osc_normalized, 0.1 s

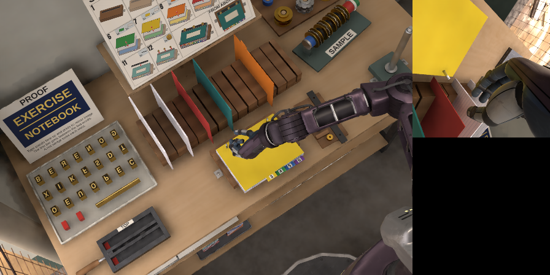R 548 -40 165, 89 10 -45, -37 75 -55, 13, tips 13 27 105, 20 52 105, 5 52 105, -8 34 56, -18 33 50. Base. Camera 140 264 1413, 34 -18 -92, -64 -76 -9

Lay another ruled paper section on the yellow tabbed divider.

[0.063, 0.044, 0.029, 0.071, 0.038, -0.075, 0.69, 0.000, 0.000, 0.000, 0.000, 0.000, 0.000, 0.000, 0.000, 0.000, 0.000, 0.000, 0.000, 0.000, 0.000, 0.000, 0.000, 0.000, 0.000]
